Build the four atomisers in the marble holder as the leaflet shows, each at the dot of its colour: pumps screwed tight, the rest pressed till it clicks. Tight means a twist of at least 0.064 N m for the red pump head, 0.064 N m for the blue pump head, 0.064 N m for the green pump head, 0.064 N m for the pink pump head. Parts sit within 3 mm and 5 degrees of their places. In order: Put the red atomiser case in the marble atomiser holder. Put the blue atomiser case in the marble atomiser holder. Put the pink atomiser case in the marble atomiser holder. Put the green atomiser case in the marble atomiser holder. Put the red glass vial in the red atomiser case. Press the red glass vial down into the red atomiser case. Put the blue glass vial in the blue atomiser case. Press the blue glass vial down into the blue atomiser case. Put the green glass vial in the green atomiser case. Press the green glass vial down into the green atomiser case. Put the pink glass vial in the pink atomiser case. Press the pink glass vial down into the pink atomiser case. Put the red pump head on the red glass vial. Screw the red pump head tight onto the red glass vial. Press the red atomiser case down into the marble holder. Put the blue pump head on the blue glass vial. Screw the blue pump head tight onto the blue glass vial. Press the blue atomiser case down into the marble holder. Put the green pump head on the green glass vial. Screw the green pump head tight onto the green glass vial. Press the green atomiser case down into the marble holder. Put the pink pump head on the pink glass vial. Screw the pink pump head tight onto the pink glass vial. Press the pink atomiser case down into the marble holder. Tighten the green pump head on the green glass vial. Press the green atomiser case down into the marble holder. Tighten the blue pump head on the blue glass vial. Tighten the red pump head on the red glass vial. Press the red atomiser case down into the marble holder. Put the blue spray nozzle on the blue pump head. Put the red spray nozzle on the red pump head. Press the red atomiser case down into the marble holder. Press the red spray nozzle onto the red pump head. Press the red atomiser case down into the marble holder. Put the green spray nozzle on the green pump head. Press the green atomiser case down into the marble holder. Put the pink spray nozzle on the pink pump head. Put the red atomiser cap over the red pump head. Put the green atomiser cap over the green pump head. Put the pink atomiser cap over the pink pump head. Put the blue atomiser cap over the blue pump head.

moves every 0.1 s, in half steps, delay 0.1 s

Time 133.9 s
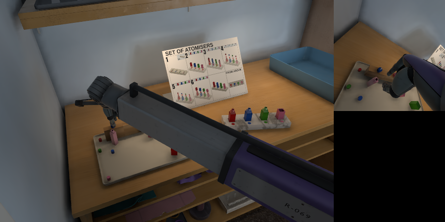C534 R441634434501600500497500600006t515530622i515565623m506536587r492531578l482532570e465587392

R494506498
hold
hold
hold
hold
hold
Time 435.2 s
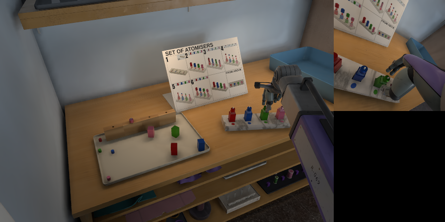C534 R598641458500600500521500598038t515521622i523574623m507573623r492531578l482532570e593594405

R500522500500468500500
R499526502500474500500
R498526501500482500500
R498520499
hold
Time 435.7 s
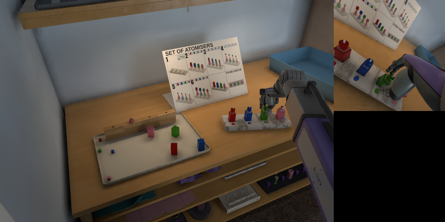C534 R598646458500600500501500600038t515521622i523574623m507573623r492531578l482532570e598599406

hold
hold
Rt500503500i500497500m500497500
Rt500504500i500496500m500495500
Rt500504500i500496500
Rt500504500i500496500m500495500
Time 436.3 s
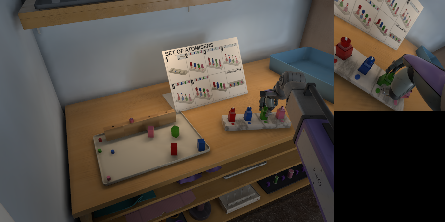C534 R598648458500600499499501600031t515524622i523571623m507570623r492531578l482532570e598600406

Rt500503500i500496500m500495500
Rt500503500i500496500m500495500
Rt500503500i500496500m500495500
Rt500504500i500495500m500498500
Rt500499500i500495500m500501500
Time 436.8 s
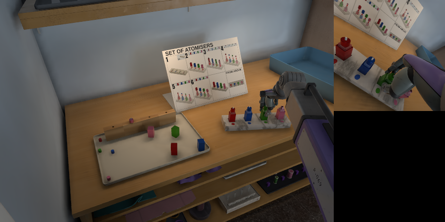C534 R598648458500600500499500600022t515528622i523565623m507564623r492531578l482532570e598600406

Rt500501500i500498500m500499500
Rt501510497i499496499m499494498r500500498l501500499
Rt502520493i499492498m499489496r500499496l501499496
Rt503525491i498489497m499487495l502499496
R501498498i499488497r500499496l502499496
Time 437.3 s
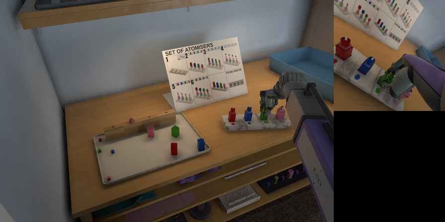C534 R598648458500600499499501600019t515529621i523564623m506563623r492531576l482532568e598600406

Rt502523491r500499496l502500496
Rr500499496l501499496
Ri498488497r500499496l501499496
Rm499487494r500499496l500499496
hold
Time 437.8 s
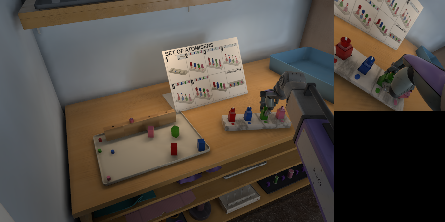C534 R598648458500600500499500600019t515530622i524564623m506563623r492529571l484530561e598600406

Rr500499496l500500498
R498496499502498499500r500499496l501501498
R499494498
R499494498502498499500
Rr500500497
